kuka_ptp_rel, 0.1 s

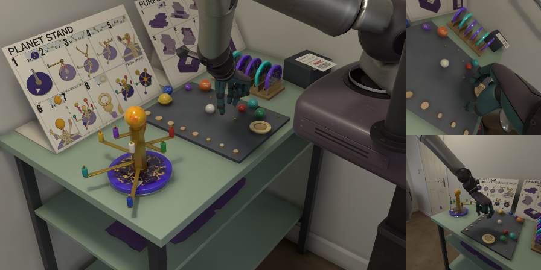R joints -56 67 -46 113 17 20 86, 461 4 100, 0 0 -100, 29 -96 0, 42, tips 15 18 124, 24 75 125, 6 75 125, -10 40 66, -21 39 59. Torso joints 863. Base. Camera -308 833 764, 60 -57 -56, -69 -72 0

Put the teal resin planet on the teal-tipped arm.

PTP_REL {A1 5.85, A2 0.08, A3 1.60, A4 -0.42, A5 -2.34, A6 -5.02, A7 -3.79}
GRIP(41.7)
